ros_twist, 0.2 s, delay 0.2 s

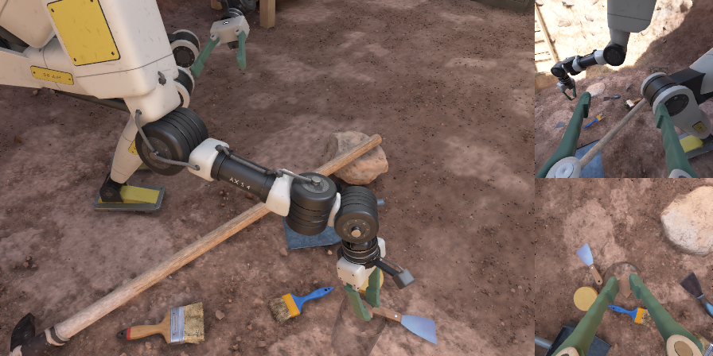R 656 -604 214, 22 -21 -95, -71 -71 -1, 22. L 343 -75 480, -23 -93 -29, -90 32 -31, 124. Camera 430 -932 922, 4 71 -70, 100 -5 0

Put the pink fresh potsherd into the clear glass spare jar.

right_twist: {linear: {x: 0.014, y: -0.004, z: -0.119}, angular: {x: 0.00, y: 0.00, z: 0.00}}
right_gripper: {position: 0.000}
left_twist: {linear: {x: 0.000, y: 0.000, z: 0.000}, angular: {x: 0.00, y: 0.00, z: 0.00}}
left_gripper: {position: 0.124}
